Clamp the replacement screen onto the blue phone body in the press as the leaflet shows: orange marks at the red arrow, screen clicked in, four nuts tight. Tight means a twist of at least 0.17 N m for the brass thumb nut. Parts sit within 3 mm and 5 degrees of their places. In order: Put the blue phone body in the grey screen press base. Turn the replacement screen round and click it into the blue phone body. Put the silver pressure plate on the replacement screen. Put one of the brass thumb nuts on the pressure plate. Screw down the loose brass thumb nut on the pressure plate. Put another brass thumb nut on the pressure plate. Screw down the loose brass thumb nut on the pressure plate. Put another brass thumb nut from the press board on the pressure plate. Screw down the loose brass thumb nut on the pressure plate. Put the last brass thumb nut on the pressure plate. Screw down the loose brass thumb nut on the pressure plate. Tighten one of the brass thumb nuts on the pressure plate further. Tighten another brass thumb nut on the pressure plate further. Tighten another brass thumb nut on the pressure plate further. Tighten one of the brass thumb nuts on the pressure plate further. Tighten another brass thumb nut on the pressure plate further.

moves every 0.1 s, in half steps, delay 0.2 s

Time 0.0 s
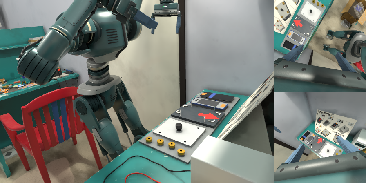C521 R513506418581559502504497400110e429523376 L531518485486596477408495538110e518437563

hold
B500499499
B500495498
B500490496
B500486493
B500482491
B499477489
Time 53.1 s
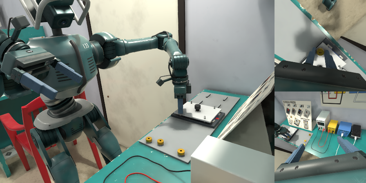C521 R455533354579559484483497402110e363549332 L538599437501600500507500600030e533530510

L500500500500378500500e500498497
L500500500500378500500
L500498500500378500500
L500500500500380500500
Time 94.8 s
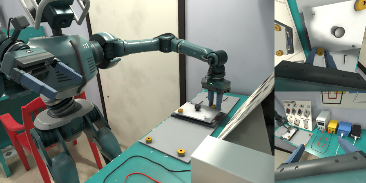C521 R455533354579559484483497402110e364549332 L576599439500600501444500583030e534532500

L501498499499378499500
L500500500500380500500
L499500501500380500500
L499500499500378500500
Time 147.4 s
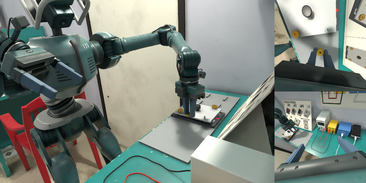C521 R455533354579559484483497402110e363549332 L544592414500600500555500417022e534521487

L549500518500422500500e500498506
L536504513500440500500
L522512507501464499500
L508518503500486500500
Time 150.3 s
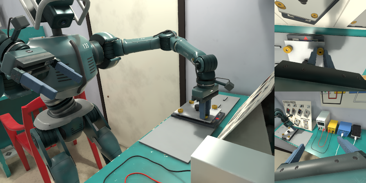C521 R455533354579559484483497402110e364549332 L559598419500600501416501445022e535527488

L500502497500616500500
L500502497499616501500e500500497
L499502499499614501500
L499502499500614500500
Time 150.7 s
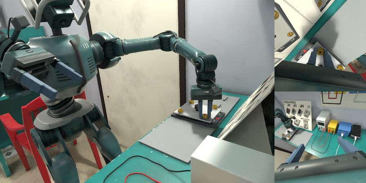C521 R455533354579559484483497402110e363549332 L559598419501600501404501526021e535528488

L499502499500614500500
L499502499500614500500
L499502499500614500500
L499502499500614500500e500500500
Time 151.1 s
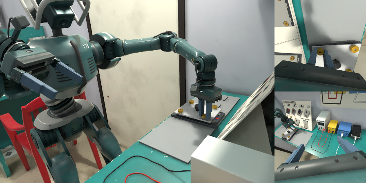C521 R455533354579559484483497402110e364549332 L559598419501600500456500590021e535529489

L497502500500614500500
L499502501500616500500
L499502501501608501500
L499502501501568501500
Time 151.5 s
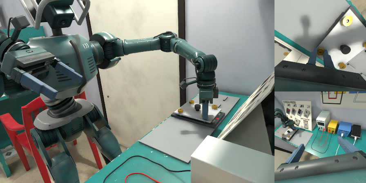C521 R455533354579559484483497402110e363549332 L559598419501600500537500593021e535529489

hold
hold
hold
L499502501500500500515
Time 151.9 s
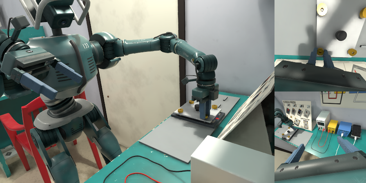C521 R455533354579559484483497402110e363549332 L559598419500600500578500562021e535530489

L499502501500500500509
hold
hold
L501498499500472500500
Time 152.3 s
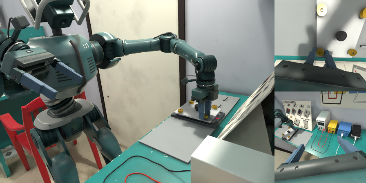C521 R455533354579559484483497402110e363549332 L559599419501600500579500562030e535530489

L501498499500424500500e499490499
L500500500500392500500
L500500500500382500500
L500500500500380500500
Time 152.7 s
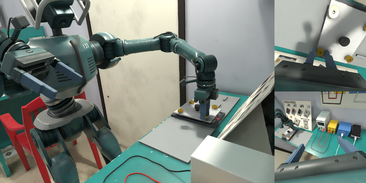C521 R455533354579559484483497402110e364549332 L559599419501600500551499586030e535529489

L500500500500378500500
L500500500500378500500
L500500500500378500500e499492501
L500500500500380500500
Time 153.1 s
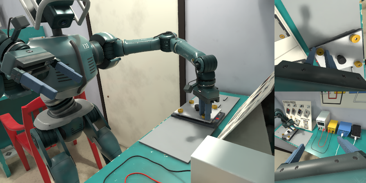C521 R455533354579559484483497402110e364549332 L559599419501600501466500594030e535529489

L500498500500380500500
L500498500500378500500
L501500499499378499500
L501500499499380499500e500494500
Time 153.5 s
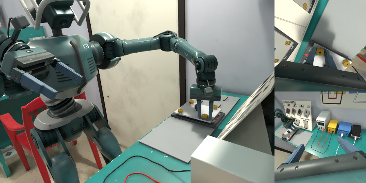C521 R455533354579559484483497402110e364549332 L559599419500600501405500532030e535528488

L500500500500380500500
L500500500500378500500
L499502501500378500500e500492494
L500500500500380500500
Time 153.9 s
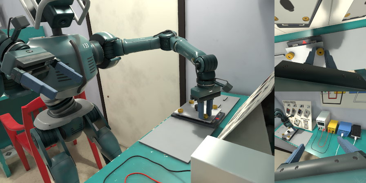C521 R455533354579559484483497402110e363549332 L559598419500600500416500446030e535527488

L499498499500380500500
L500500500500378500500
L500500500500378500500
L500500500500380500500
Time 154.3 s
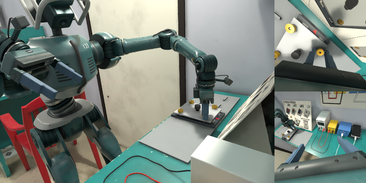C521 R455533354579559484483497402110e364549332 L559598419500600500490500400030e535526488

L500500500500380500500e499490499
L500500500500378500500
L500500500500378500500
L500500500500400500500
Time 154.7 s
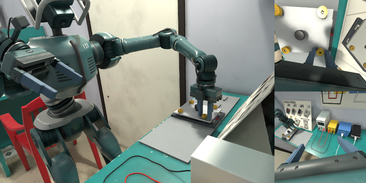C521 R455533354579559484483497402110e364549332 L559598419501600500572500430030e534525488

L500500500500434500500
L500500500500466500486
hold
hold
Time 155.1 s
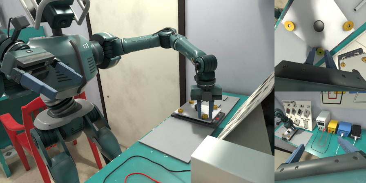C521 R455533354579559484483497402110e364549332 L559598419501600500599499486029e534524487

L500500500500500500500
L500500500500526500491
L500500500500570500500
L500500500500602500500e500500500
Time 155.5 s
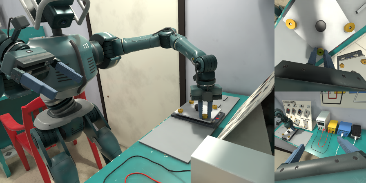C521 R455533354579559484483497402110e364549332 L559598419501600500599499487022e534524487

L500500500500614500500
L500500500500616500500
L500500500500614500500
L500500500500614500500
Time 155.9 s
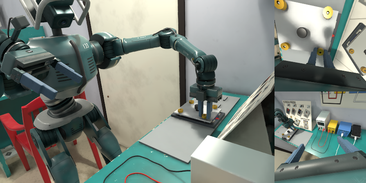C521 R455533354579559484483497402110e364549332 L559599419500600500564500423021e534524487

L500500500500614500500
L500500500500614500500e500500500
L500500500500614500500
L500500500500616500500
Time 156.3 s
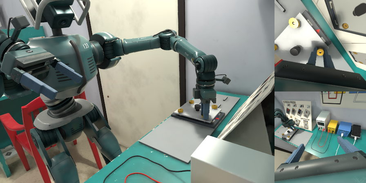C521 R455533354579559484483497402110e364549332 L559599419500600500485500401021e535526488

L500500500500616500500
L500500500500614500500
L500500500500614500500
L500500500500614500500
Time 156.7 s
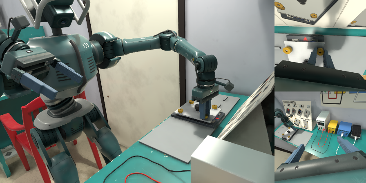C521 R455533354579559484483497401110e363549332 L559599419500600500416500446021e535527488

L500500500500614500500e500498497
L500500500500614500500
L500500500500616500500
L500500500500616500500
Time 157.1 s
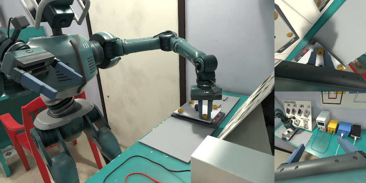C521 R455533354579559484483497402110e363549332 L559599419500600500404500527021e535528488

L500500500500614500500
L500500500500614500500
L500500500500614500500e500498497
L500500500500614500500
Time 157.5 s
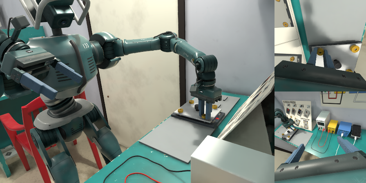C521 R455533354579559484483497402110e363549332 L559599419500600500457500590021e535529489

L500500500500614500500
L500500500500616500500
L500500500500616500500
L500500500500588500500
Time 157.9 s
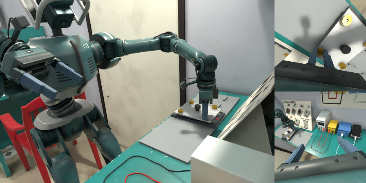C521 R455533354579559484483497402110e364549332 L559599419500600500539500592021e535529489

L500500500500544500500
hold
hold
L500500500500500500514
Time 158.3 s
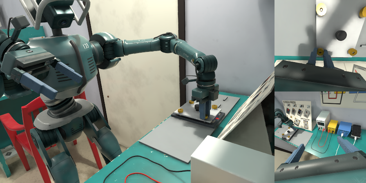C521 R455533354579559484483497402110e364549332 L559599419500600500580499561021e535530489

L500500500500500500509
hold
hold
L500500500500490500500
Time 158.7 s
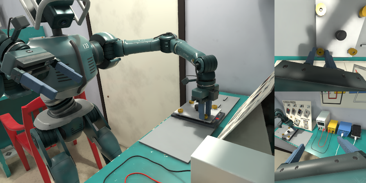C521 R455533354579559484483497402110e364549332 L559599419500600500580499560030e535530489

L500500500500450500500e500494497
L500500500500406500500
L500498500500384500500
L500500500500378500500
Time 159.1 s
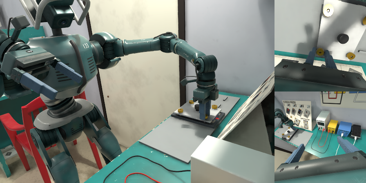C521 R455533354579559484483497402110e363549332 L559599419500600500562499578030e535530489

L500500500500378500500e499490501
L500500500500380500500
L500498500500380500500
L500500500500378500500
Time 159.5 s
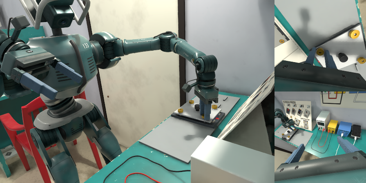C521 R455533354579559484483497402110e363549332 L559599419500600500478500598030e535529488

L500500500500378500500
L500500500500380500500
L500502500500380500500
L500502500500378500500e499492501
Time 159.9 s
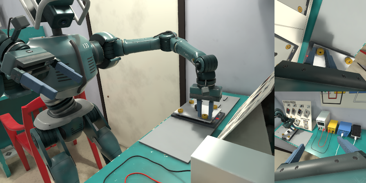C521 R455533354579559484483497402110e363549332 L559598419500600500410500544030e535528488

L500500500500378500500
L499498499500380500500
L500500500500380500500
L500500500501378499500
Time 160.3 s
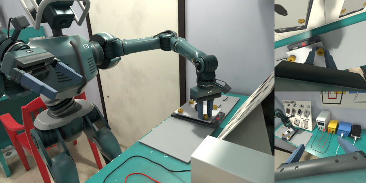C521 R455533354579559484483497402110e364549332 L559599419500600500410500457030e535527488

L500500500501378499500e499490499
L500500500500380500500
L500500500500380500500
L500500500500378500500
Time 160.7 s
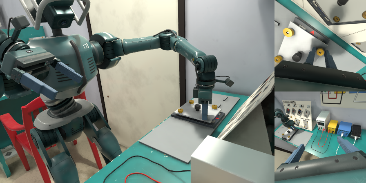C521 R455533354579559484483497402110e364549332 L559599419500600500477501403030e535526488

L500498500500378500500
L500500500500380500500e499490499
L500500500500380500500
L500500500500384500500
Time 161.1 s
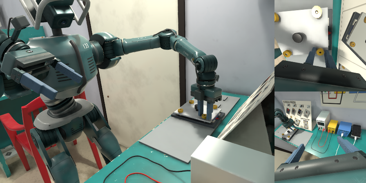C521 R455533354579559484483497402110e364549332 L559599419500600500562500422030e535526488

L500500500500416500500
L500500500500452500486
L500500500500478500500
hold
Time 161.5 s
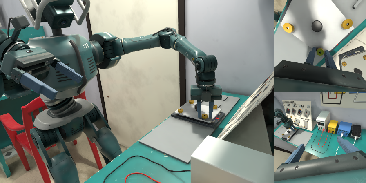C521 R455533354579559484483497402110e364549332 L559599419500600500598500481029e534524487

hold
L500500500500508500500
L500500500500548500492
L500500500500590500500
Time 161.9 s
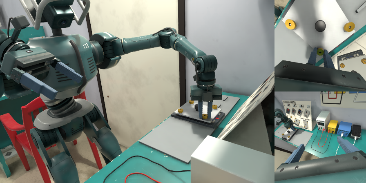C521 R455533354579559484483497402110e364549332 L559599419500600500599500487022e534524487

L500500500500610500500e500500500
L500500500500614500500
L500500500500614500500
L500500500500614500500
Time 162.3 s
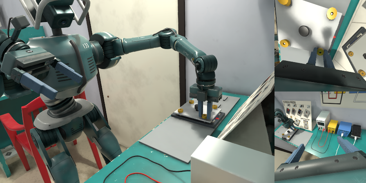C521 R455533354579559484483497402110e363549332 L559599419500600500571500429021e534525488

L500500500500614500500
L500500500500614500500
L500500500500614500500
L500500500500614500500e500502500
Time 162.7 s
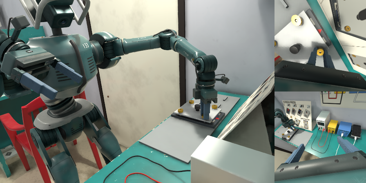C521 R455533354579559484483497402110e363549332 L559599419500600500494500400021e535526488

L500500500500614500500
L500500500500614500500
L500500500500614500500
L500500500500614500500e500502500
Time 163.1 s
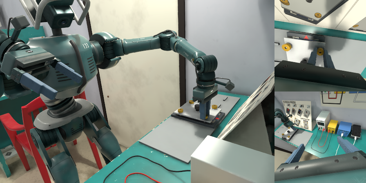C521 R455533354579559484483497402110e363549332 L559599419500600500422500438021e535527488

L500500500500614500500
L500500500500614500500
L500500500500614500500
L500500500500616500500e500500500
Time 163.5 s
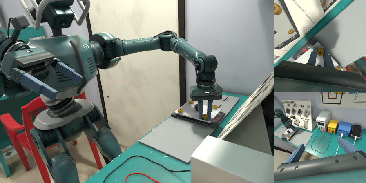C521 R455533354579559484483497402110e364549332 L559599419500600500402500517021e535528488

L500500500500616500500
L500500500500614500500
L500500500500614500500
L500500500500614500500
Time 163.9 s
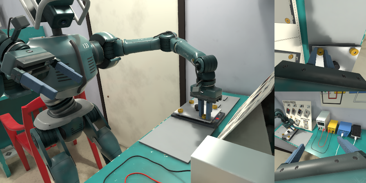C521 R455533354579559484483497402110e363549332 L559599419500600500448500586021e535529489

L500500500500614500500e500498497
L500500500500614500500
L500500500500614500500
L500500500500606500500
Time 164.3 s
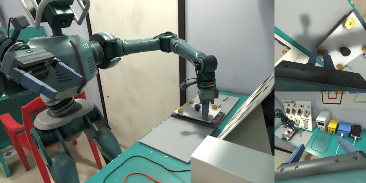C521 R455533354579559484483497402110e363549332 L559599419500600500530500596021e535529489

L500500500500568500500
hold
hold
hold
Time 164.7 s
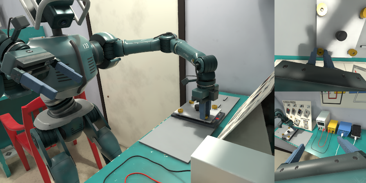C521 R455533354579559484483497402110e364549332 L559599419500600500579500561021e535530489

L500500500500500500514
L500500500500500500509
hold
hold
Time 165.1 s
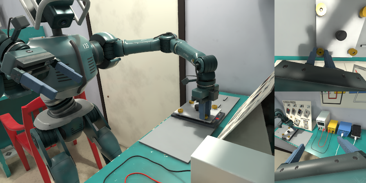C521 R455533354579559484483497402110e364549332 L559599419500600500579500561030e535530489

L500500500500474500500
L500500500500426500500
L500500500500390500500e500492494
L500500500500380500500
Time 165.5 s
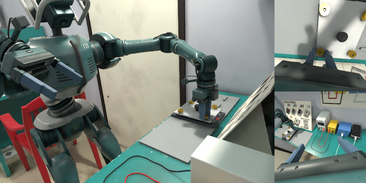C521 R455533354579559484483497402110e364549332 L559599419500600500570500572030e535530489

L500498500500380500500
L500500500500380500500
L500500500500378500500
L499500499500378500500
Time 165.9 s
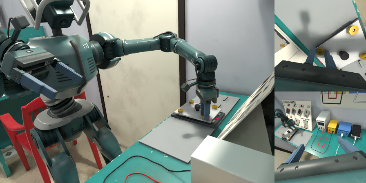C521 R455533354579559484483497402110e364549332 L559599419500600500489500599030e535529488

L500500500500378500500e499490501
L500500500500380500500
L500500500500380500500
L500500500500380500500
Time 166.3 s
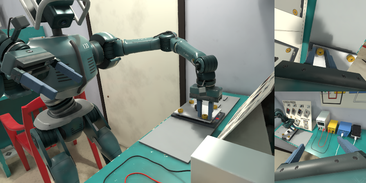C521 R455533354579559484483497402110e364549332 L559599419500600500415500553030e535528488

L500500500500378500500
L500500500500378500500
L500500500500378500500e500492497
L500500500501380499500
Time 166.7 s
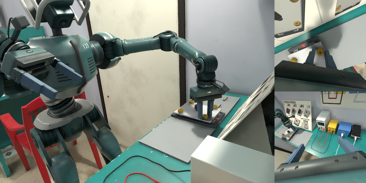C521 R455533354579559484483497402110e364549332 L559599419500600500406500467030e535528488

L500500500501380499500
L500500500500378500500
L500500500499378499500
L500500500500380500500e499490499
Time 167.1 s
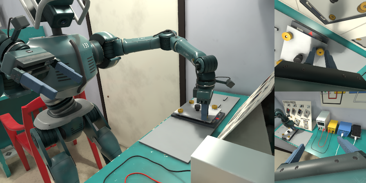C521 R455533354579559484483497402110e363549332 L559599419500600501467501406030e535527488

L500500500500380500500
L500500500500378500500
L500500500500378500500
L500500500500380500500
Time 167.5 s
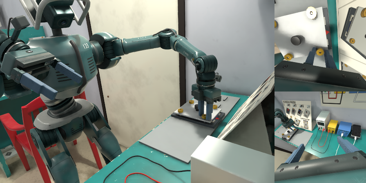C521 R455533354579559484483497402110e364549332 L559599419501600500553500415030e534525488

L500500500500400500500
L500500500500434500500
L500500500500466500486
hold
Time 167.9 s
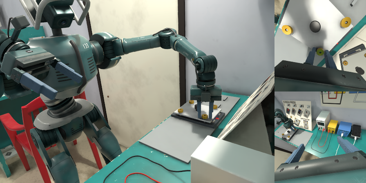C521 R455533354579559484483497402110e364549332 L559599419501600500597499478030e534525487

L500500500500498500500
hold
L500500500500526500491e500494494
L500500500500570500500
